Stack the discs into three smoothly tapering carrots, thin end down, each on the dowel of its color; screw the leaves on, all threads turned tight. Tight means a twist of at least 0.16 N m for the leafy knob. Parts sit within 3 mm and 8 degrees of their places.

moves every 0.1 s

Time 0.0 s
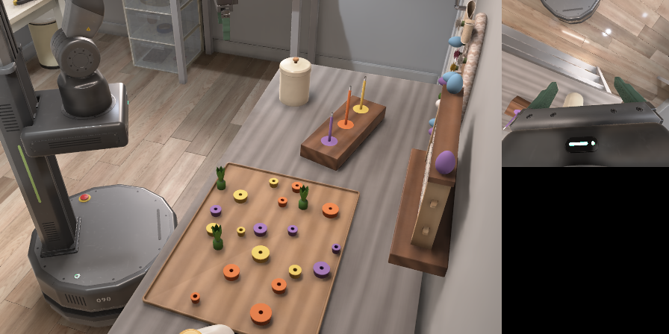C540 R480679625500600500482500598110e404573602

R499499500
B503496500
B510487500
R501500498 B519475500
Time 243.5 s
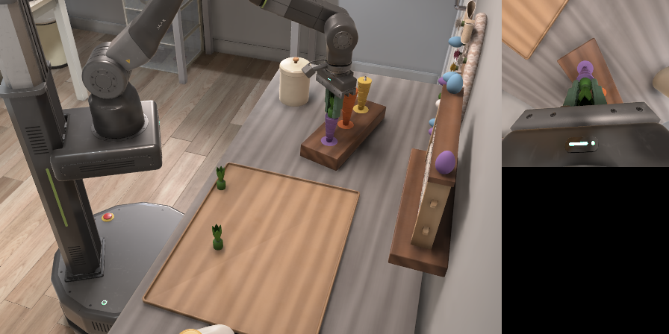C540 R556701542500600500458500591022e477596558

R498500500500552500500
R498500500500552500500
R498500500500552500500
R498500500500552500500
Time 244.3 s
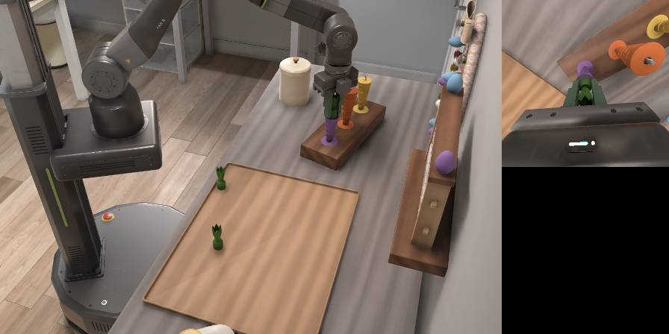C540 R556701541500600500592500539022e477596558

R498500501500552500500
R498500501500552500500
R498500501500552500500
R499500501500552500500
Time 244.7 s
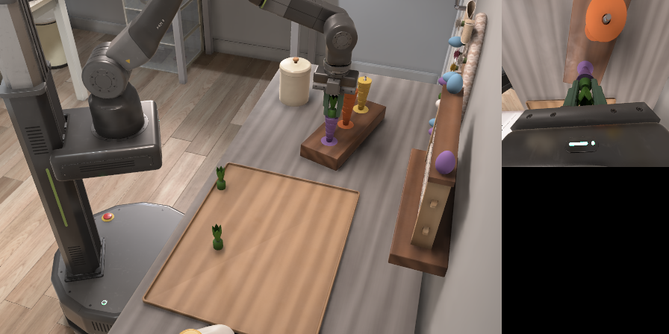C540 R556701541500600500592500461022e477596558

R499500501500552500500
R499500501500551500500
R499500501500546500500
R499500501500538500500
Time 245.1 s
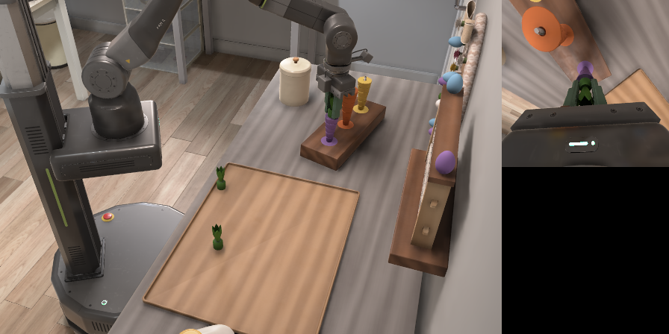C540 R556701541500600500540500408022e477596558

R499500500500523500500
R499500500500509500500
hold
hold
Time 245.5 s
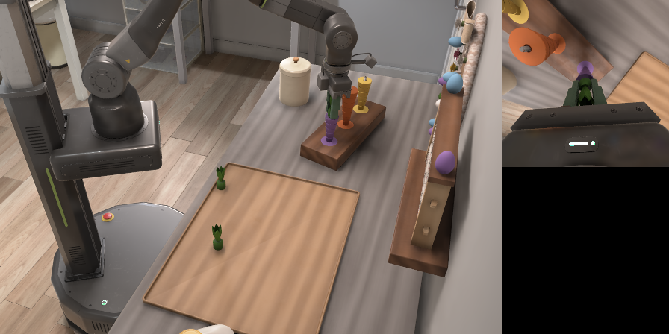C540 R556701541500600500519500402022e477596558

R499500500500500500512
hold
hold
hold
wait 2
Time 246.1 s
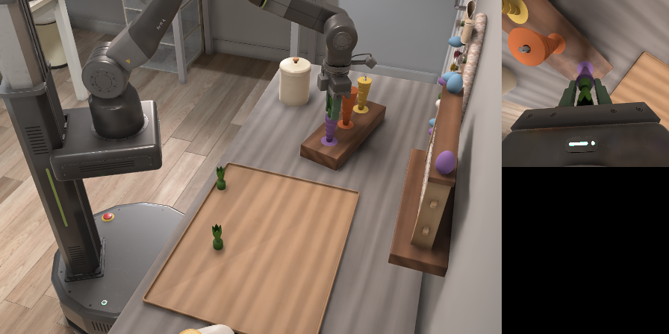C540 R556702541500600500519500402034e477596558

R499491501500496500500
R499472501500489500500
R499464500500479500500
R499477500500467500500
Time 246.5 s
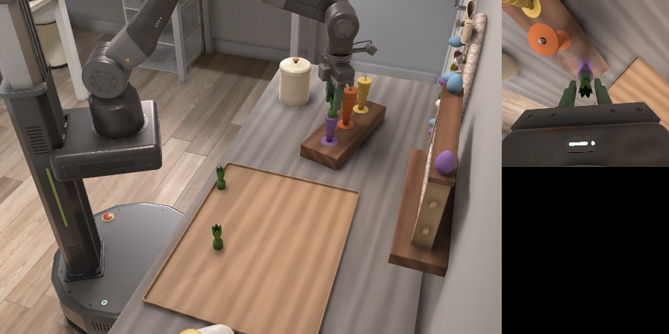C540 R556692541500600500536500407034e474593558

R499494500500457500500
R500500501500450500500
R499499501500447500500
R499499500500446500500
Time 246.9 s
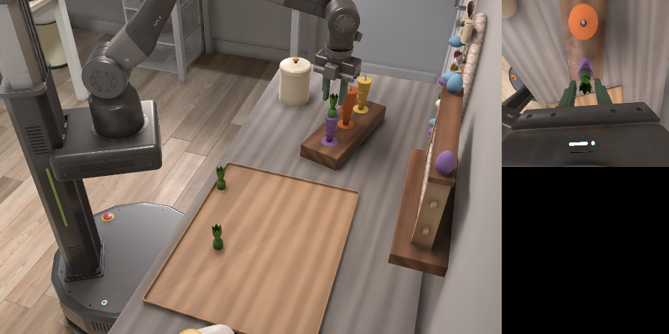C540 R556691542500600500589500455034e473593558

R499499500500446500500
R499500500500446500500
R499499500500446500500
R499499500500446500500
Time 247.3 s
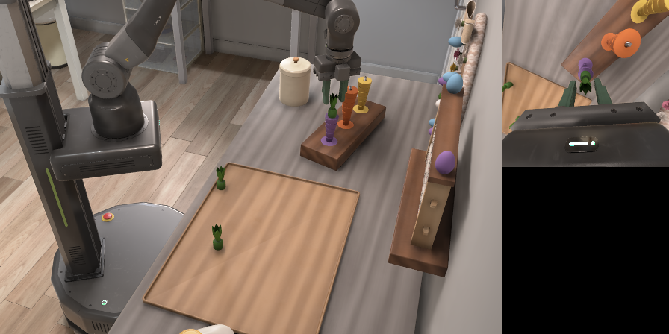C540 R556691541500600500593500536034e473593558

R499499501500445500500
R499499501500445500500
R499499500500446500500
R499499500500446500500
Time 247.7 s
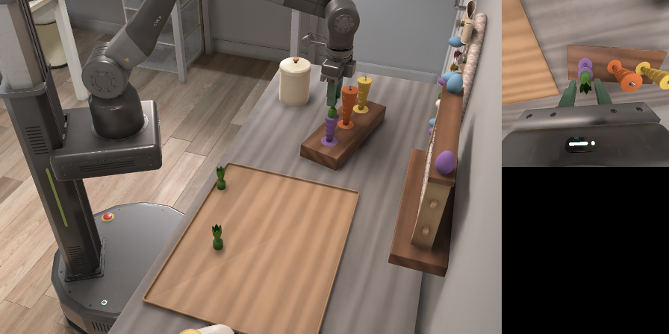C540 R556691542500600500536500593034e473593558

R499500500500446500500
R499500500500446500500
R499499500500446500500
R499499501500446500500
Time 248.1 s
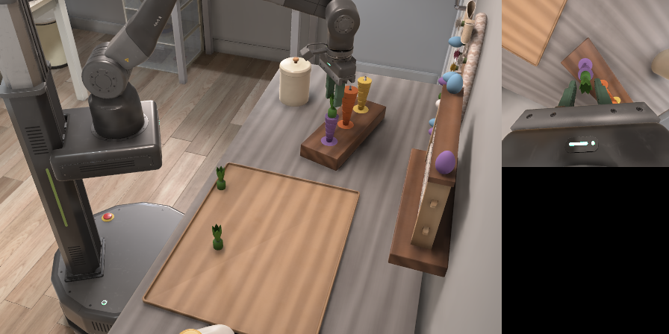C540 R556691541500600500456500590034e473593558

R499499501499446500500
R499499500499446500500
R499499500500445500500
R499499500500445500500
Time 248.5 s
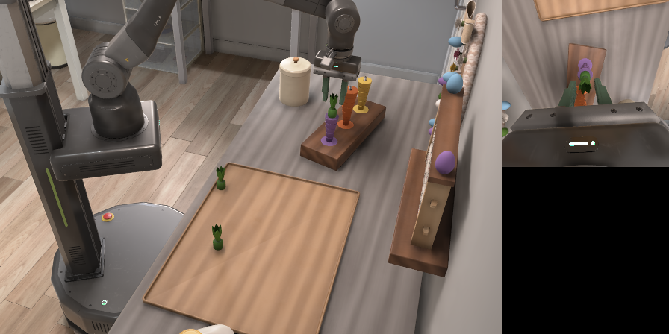C540 R556691541500600500404500527034e473593558

R499499500500446500500
R499499501500446500500
R499499500500446500500
R499499500500446500500
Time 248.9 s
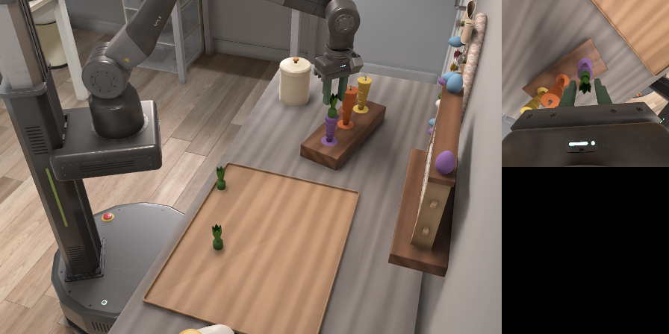C540 R556691542500600500415500447034e473593558

R499499500500449500500
R499499501500456500500
R499499501501467500500
R499499500501483500500
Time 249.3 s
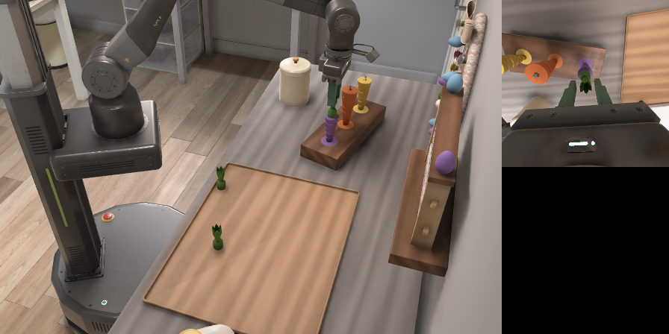C540 R556691542500600500466500406034e473593558

hold
hold
R499500501500500499495
hold
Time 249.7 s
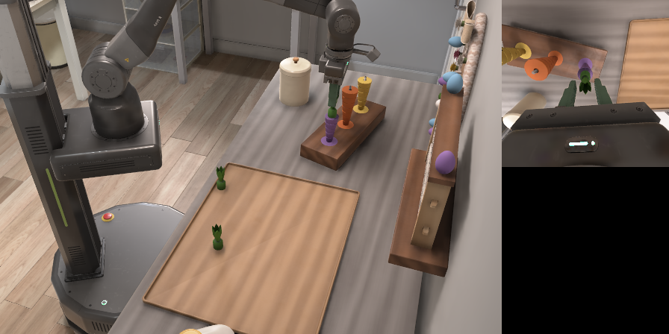C540 R556691542500600500470500405034e473593558

R499499500500501500495
hold
R499499500500500500495
hold
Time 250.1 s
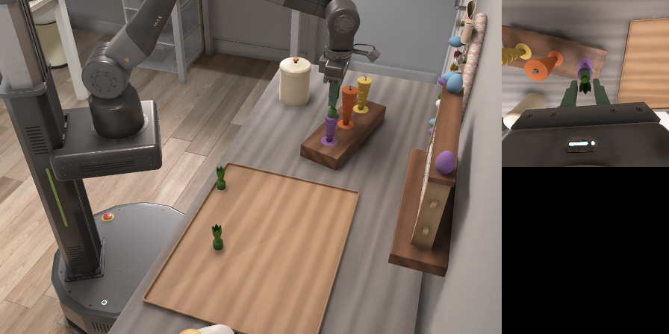C540 R556691541500600500469500405029e473593558

R499499501499500500495
R499499501499500500495
R499499500500500500500
hold
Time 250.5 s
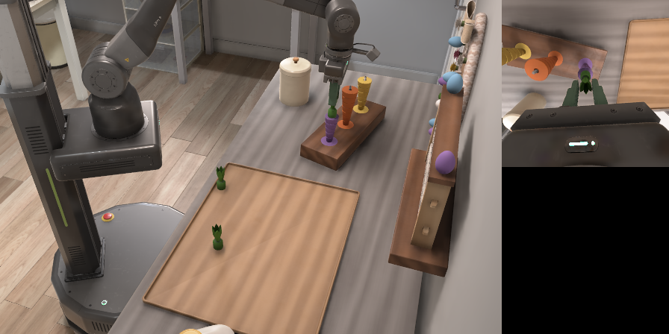C540 R556691542500600500469500405024e473593558

hold
R499500501500500500495
hold
hold
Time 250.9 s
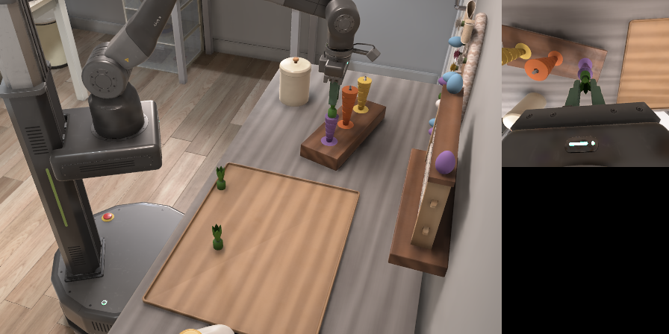C540 R556691542500600500469500405018e473593558

R499500500500505500500
R499500500500517500495
R499500500500530500500
R499500500500539500504
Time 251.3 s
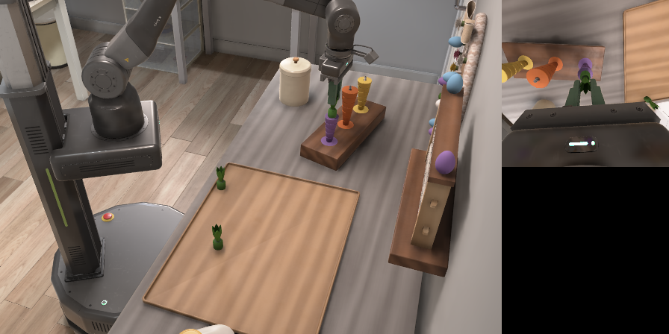C540 R556691542500600500446500416018e473593558

R499500500500544500500
R499500500500547500500
R499500500500547500500
R499500500500547500500
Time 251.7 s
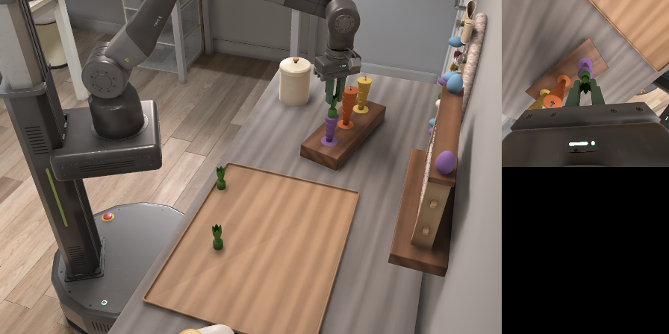C540 R556691542500600500405500470018e473593558

R499500500500545500500
R498500500500540500500
R498500500500534500500
R498500500500528500500
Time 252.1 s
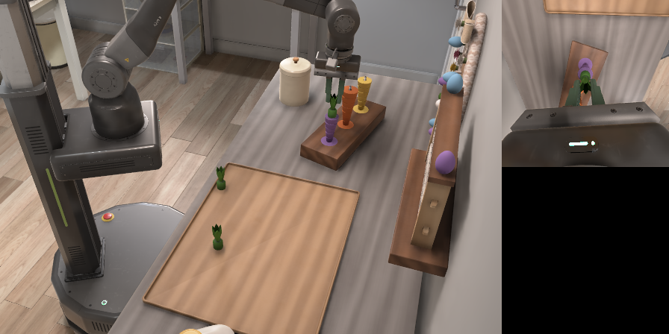C540 R556691542500600500404500529018e473593558

R498500500500520500500
R498500500500511500500
hold
hold
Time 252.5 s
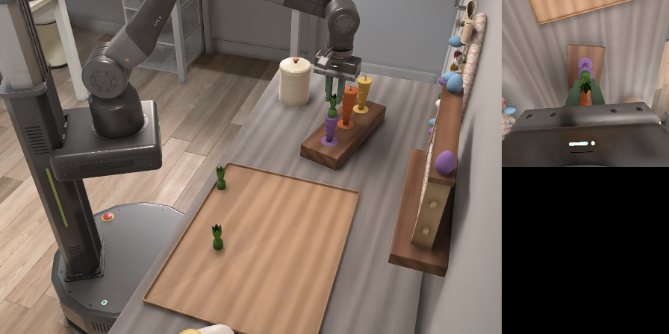C540 R556691542500600500411500545018e473593558

R498500500500502500532
hold
hold
R499499500
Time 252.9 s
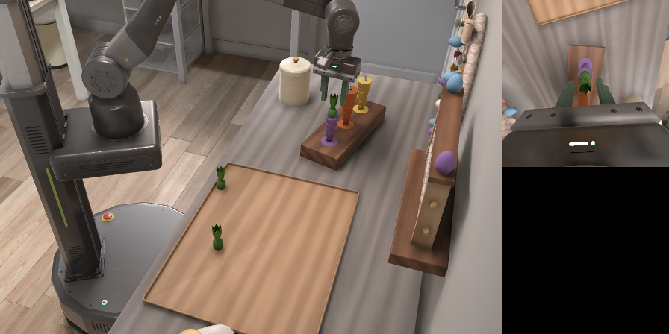C540 R555691541500600500411500546041e473593558

hold
hold
R498490500500499500500
R496481497500499500492
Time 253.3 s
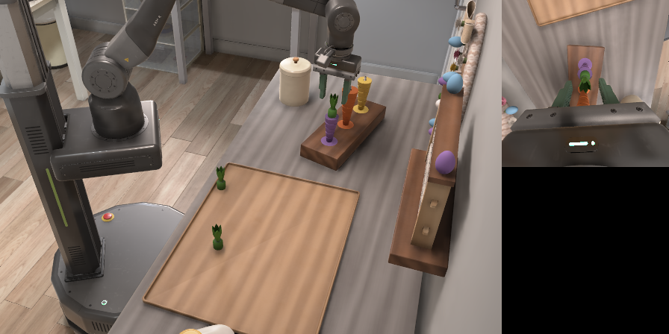C540 R555688541500600500411500546050e472592558

R489479488500497500500
R480483478500494500500
R473494469500492500500
R469506464500492500500
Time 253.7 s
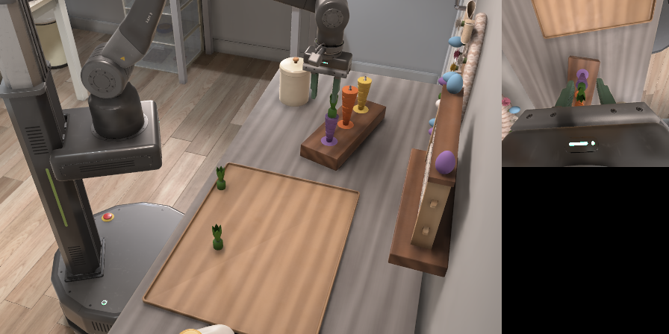C540 R546684530500600500407500537042e466587554

R468513463500491500500
R467513463499490500500
R467513463499491500500
R467512463500491500500
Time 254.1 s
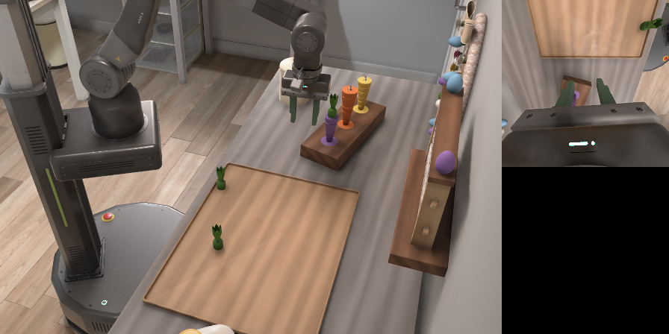C540 R532690513500600500403500524042e460584547

R467512463500491500500
R468513463499491500500
R468513463499491500500
R467512463500491500500
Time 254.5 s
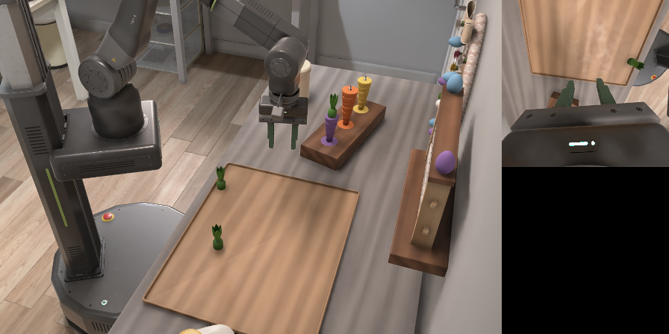C540 R518696496500600500400500510042e456583539

R467512463500491500500
R467512464499490500500
R468512464499490500500
R468512463499491500500
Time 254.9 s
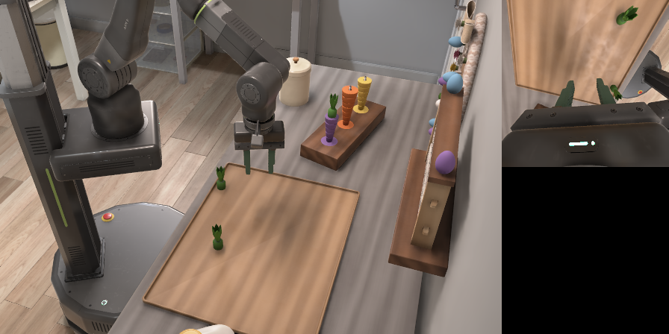C540 R504702480501600500400501495042e453584530

R468513463500491500500
R467513464500491501500
R468513463499491501500
R469513464499491500500
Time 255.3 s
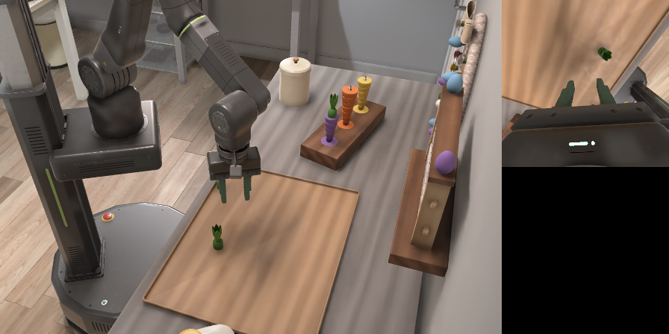C540 R492707465500600500402500482042e451586520

R473513469499492500500
R478513476499494500500
R484512484500496500500
R490509490500498500500
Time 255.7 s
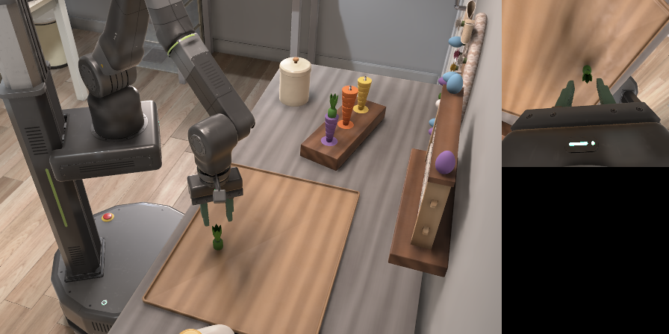C540 R481714453500600500404500473042e449590511

R496505496
hold
hold
hold
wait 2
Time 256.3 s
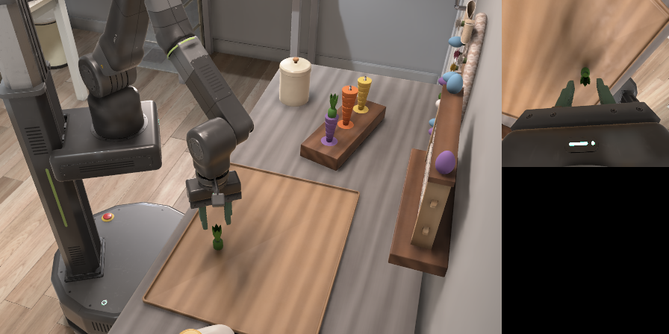C540 R481715452500600500404500472042e449591510

R500499502
hold
hold
hold
R499506500
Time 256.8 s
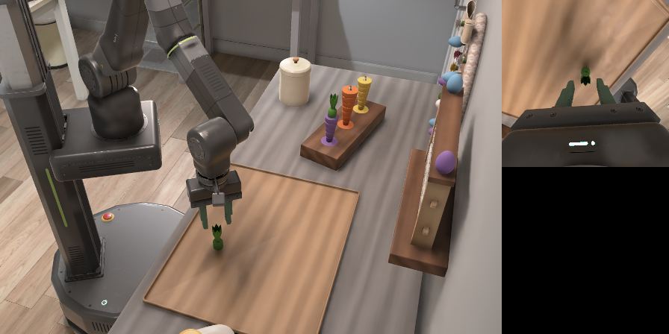C540 R481715452500600500404500472042e449591510

R499514500
R499525500
R499533501
R500530501
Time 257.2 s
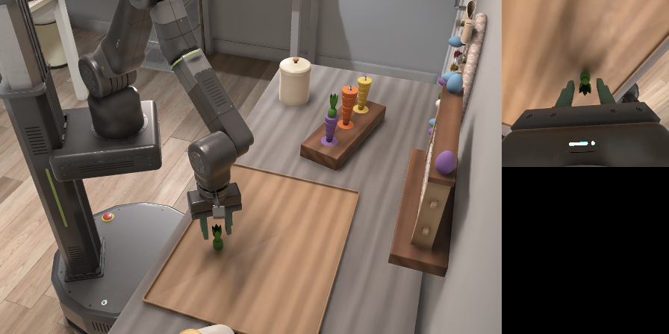C540 R481725452500600500404500472042e453596505

R500522500
R500514500
R499509501
R500504501
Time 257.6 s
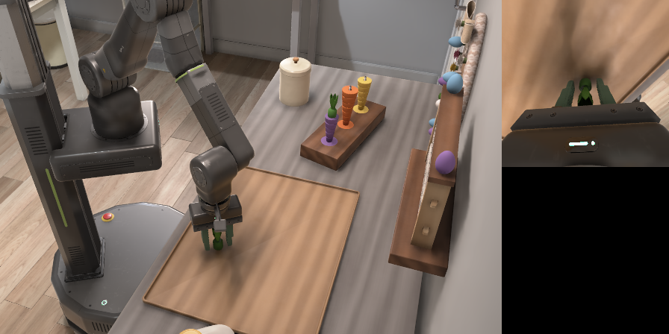C540 R481733452500600500404500472042e456600502

hold
hold
R499499501500499500460
R499499501500499500460
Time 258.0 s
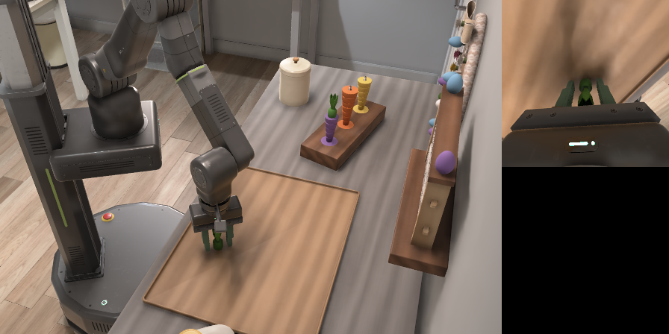C540 R481733452500600500404500472042e457600502

R499499500500500500460
R499499500500500500468
hold
R500499501
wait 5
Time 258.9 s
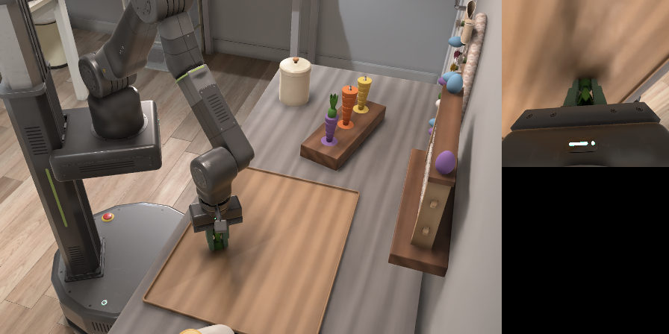C540 R481733452500600500404500472022e457600502

R500490501
R501478502
R503467506
R507463511500498500500
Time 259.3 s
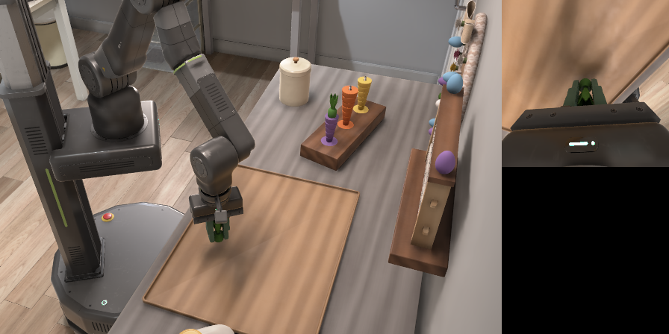C540 R482725453500600500404500472022e454595506

R516466522500495500500
R525473532500492500500
R529479537500491500500
R530482539500491500500
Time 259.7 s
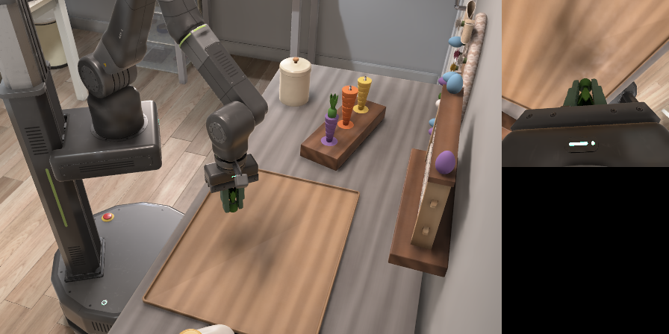C540 R492712465500600500408500462022e453588519

R530483539500491500500
R530483539501491500500
R531482539501491500500
R530483539500492499500
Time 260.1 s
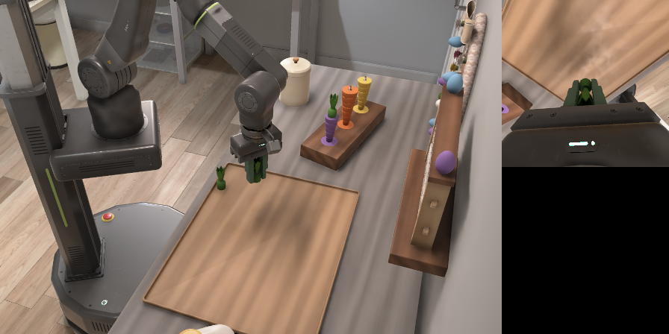C540 R506705483499600500414499449022e455585530

R530483539500492499500
R530482539501491500500
R530482538501491500500
R529483539500491500500
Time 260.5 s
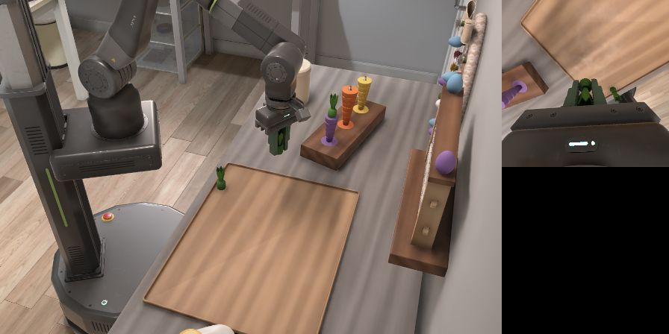C540 R519697500500600500421500438022e457583540

R529482539500491500500
R530482539500491499500
R530483538500491499500
R529483539501491500500
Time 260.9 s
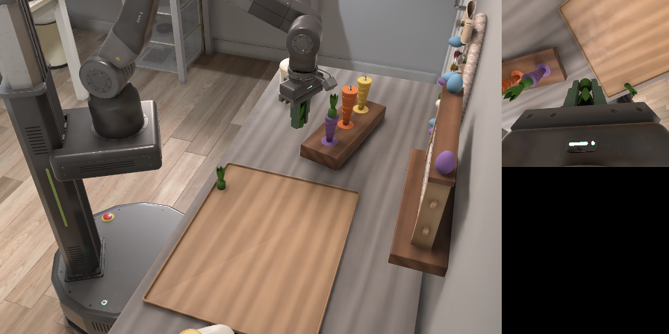C540 R533690517500600499431499428022e459583548

R529482539501491500500
R530483539500491500500
R530484539500491500500
R530487539500491499500
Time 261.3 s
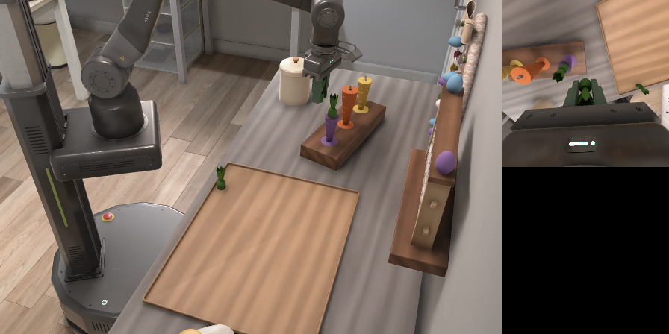C540 R547683534499600499442499419022e464586556

R531492539501491499500
R531497540501491500500
R532501541500491500500
R532503541500491499500
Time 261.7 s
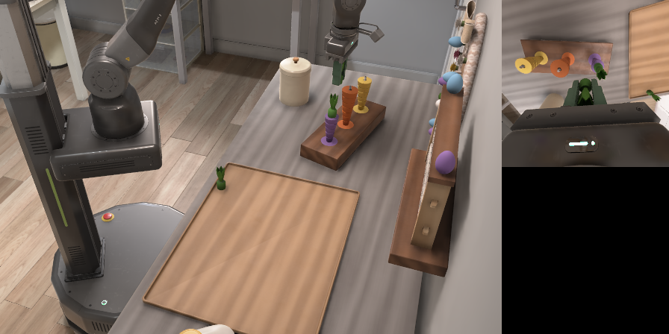C540 R561681552499600500454499411022e474593563

R531505540500491499500
R530505540500490500500
R531506540501490500500
R531507539501491499500
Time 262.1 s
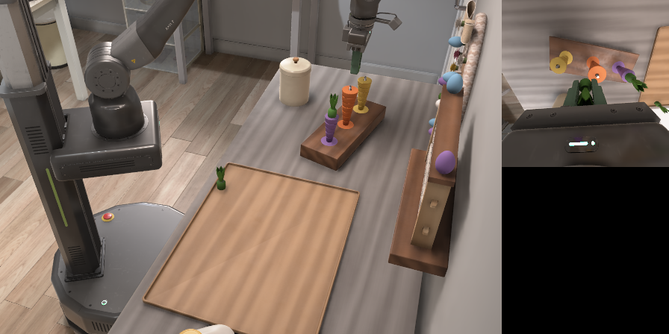C540 R575683570499600500468500405022e485605572

R525512532500493499500
R518517524500495500500
R511516514500497500500
R505513507
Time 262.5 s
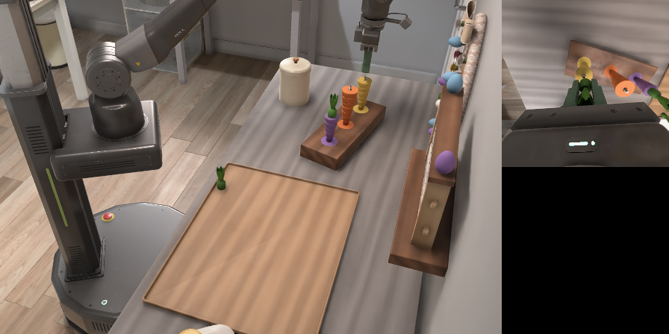C540 R584690582499600499476499403022e492617578

R500507502501499499500
hold
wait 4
R499499499
hold
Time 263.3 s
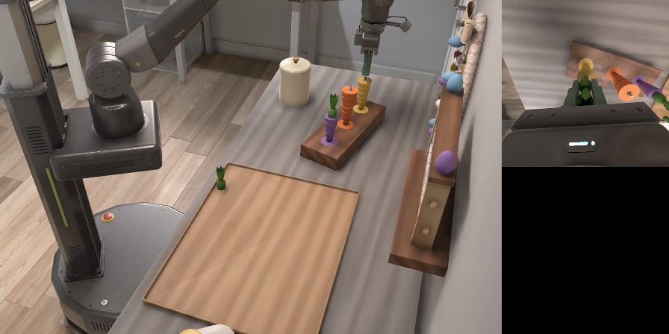C540 R584692582500600500476500403022e493617578

R498499499
hold
hold
hold
R500501499
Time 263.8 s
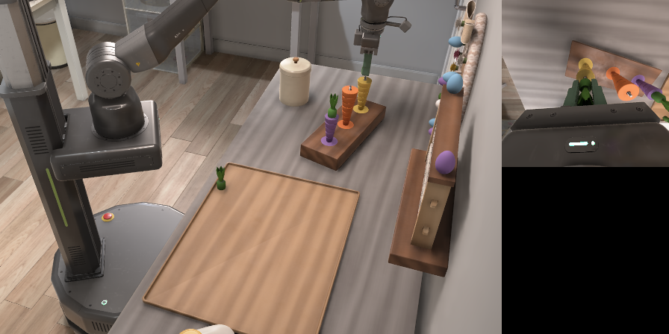C540 R584692582500600500476500403022e493617578

R500504499
R500505500500499500500
R499504500500498500500
R499503500500494500500
